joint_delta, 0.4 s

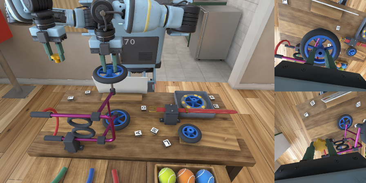R joints 134 63 -88 114 -73 104 -119, 420 -316 1120, 1 0 -100, 14 99 0, 36. L joints 125 -5 -84 71 101 -99 76, 467 -95 1094, 0 0 -100, 2 100 0, 29. Torso joints 442. Base. Camera 1026 21 1407, -80 -1 -61, -1 100 -1

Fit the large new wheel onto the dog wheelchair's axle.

R500500500500500500500465 L490501495508492508503472 B500500500
